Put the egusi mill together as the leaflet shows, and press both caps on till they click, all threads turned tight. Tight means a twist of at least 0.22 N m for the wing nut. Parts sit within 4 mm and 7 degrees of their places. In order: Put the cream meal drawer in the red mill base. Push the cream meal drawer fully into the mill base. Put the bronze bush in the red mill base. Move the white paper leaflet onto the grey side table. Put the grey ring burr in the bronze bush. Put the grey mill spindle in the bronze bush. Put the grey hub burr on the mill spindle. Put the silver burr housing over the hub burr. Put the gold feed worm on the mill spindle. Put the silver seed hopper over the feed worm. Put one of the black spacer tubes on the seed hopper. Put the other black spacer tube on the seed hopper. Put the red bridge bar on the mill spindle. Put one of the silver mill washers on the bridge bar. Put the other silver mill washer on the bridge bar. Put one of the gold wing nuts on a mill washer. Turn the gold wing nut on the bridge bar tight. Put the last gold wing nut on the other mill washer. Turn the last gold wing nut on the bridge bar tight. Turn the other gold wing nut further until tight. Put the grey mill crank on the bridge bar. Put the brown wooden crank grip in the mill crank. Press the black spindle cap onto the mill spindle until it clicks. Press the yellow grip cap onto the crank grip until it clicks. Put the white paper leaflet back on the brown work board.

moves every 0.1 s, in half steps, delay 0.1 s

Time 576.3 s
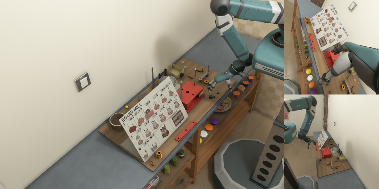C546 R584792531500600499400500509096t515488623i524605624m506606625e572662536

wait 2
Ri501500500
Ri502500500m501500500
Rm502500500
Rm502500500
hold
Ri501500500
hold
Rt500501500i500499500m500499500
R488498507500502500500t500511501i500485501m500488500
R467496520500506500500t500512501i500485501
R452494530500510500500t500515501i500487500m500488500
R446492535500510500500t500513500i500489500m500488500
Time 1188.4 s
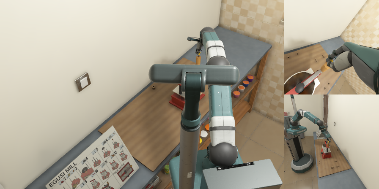C546 R560764584481598502533505594001t516545620i525554626m506568629e557695468

R500500500500500500500
hold
R500500500
hold
hold
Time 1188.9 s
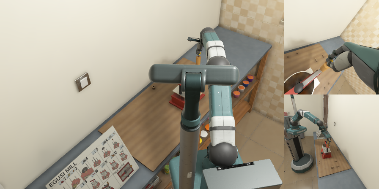C546 R560764584481598502533505594001t516545620i525554626m506568629e557695468

R500500498
R499504494502500500500
R497506492
R497508494502498500500
R499510496
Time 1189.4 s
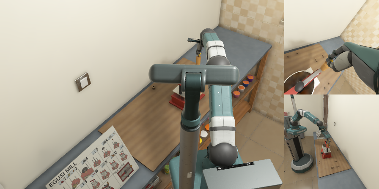C546 R560765583481598503533503594001t516545620i525554626m506568629e557694466

R500510498
R500510498
hold
R498500500
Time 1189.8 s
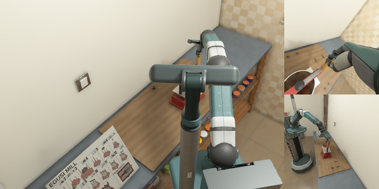C546 R560765583481598504533502594001t516545620i525554626m507569629e557693466

hold
hold
R500502500500500500500
hold
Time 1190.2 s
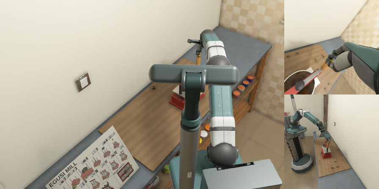C546 R560765583481598504533503594001t516545620i525554626m507569629e557693466

hold
R498496498
R498492498
hold
hold
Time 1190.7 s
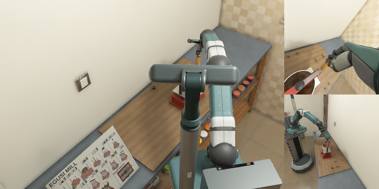C546 R560764582481598504533503595001t516545620i525554626m507569629e557693466

hold
hold
R500498500
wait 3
R500502500
R502506502
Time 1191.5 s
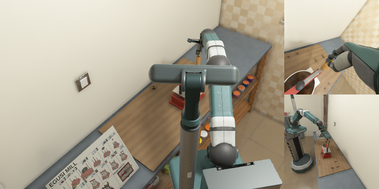C546 R560764583481598504533503594001t516545620i525554626m507569629e557693466

R502508502498502500500
R502508502
R500508500
R500510498500500500500
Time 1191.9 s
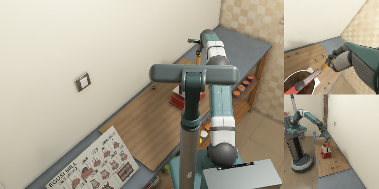C546 R560766583481598503533504594001t516545620i525554626m507569629e557694467

R500508500
R500504500
hold
hold
R500506500
